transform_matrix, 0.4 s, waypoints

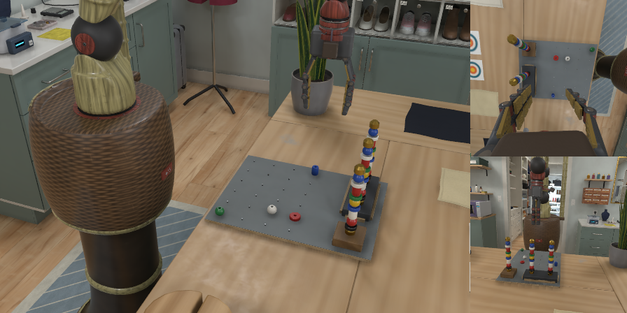R 622 45 304, 0 0 -100, -100 -9 0, 78. Base. Camera 800 -1042 833, -30 79 -53, 94 35 0
matrix: 0.093 -0.996 0.005 0.622 -0.996 -0.093 -0.004 0.045 0.004 -0.005 -1.000 0.304; gripper: 0.078
base: 0.000 0.000 0.000

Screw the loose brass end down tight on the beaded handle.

matrix: 0.405 -0.914 -0.008 0.584 -0.914 -0.405 -0.003 0.044 -0.001 0.008 -1.000 0.307; gripper: 0.080
